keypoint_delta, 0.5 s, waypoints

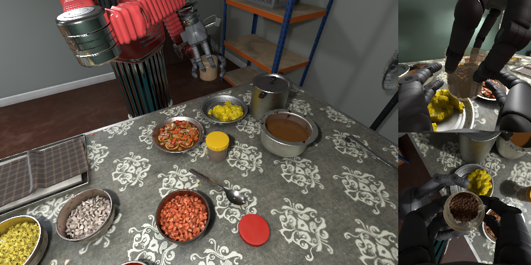R 21 336 720, 34 94 0, -2 0 -100, 49, tips 20 -33 146, 18 31 146, -18 33 146, -18 -35 146. L 22 369 724, -2 0 -100, -100 0 2, 84, tips 18 50 146, 18 -50 147, -18 -50 146, -18 50 147. Camera 545, -3 70 72, 100 4 0

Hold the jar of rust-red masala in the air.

R501499500499501485500501514t499535486i500451476m500450476r500552476 L500500502508500500492500500t500496500i500505500m500506500r500495500
